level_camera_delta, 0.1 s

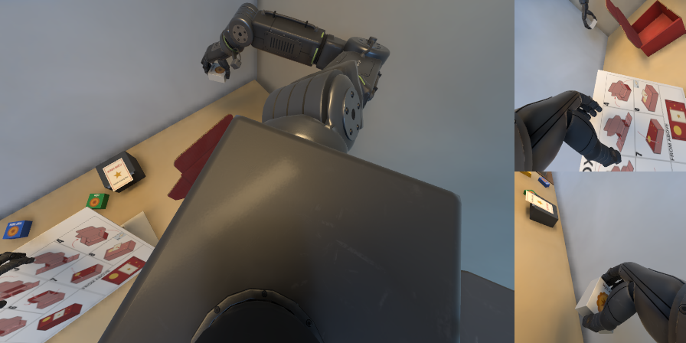R -135 447 545, -5 99 15, -97 -8 22, 53, tips 13 8 105, 18 73 105, 4 73 105, -10 73 103, -23 69 92. L -502 424 -74, -24 97 4, -17 0 -99, 67, tips 13 1 104, 18 -79 105, 3 -79 105, -11 -80 102, -23 -79 90. Base. Head -66 68. Camera 1487, 0 93 37, 100 0 0

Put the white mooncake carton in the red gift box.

R549491452500480499485t500522497i500489499m499492499r500497500l500500500 L500500500500500500501t500500500i500500500m500500500r500500500l500500500 B500500500 E500500
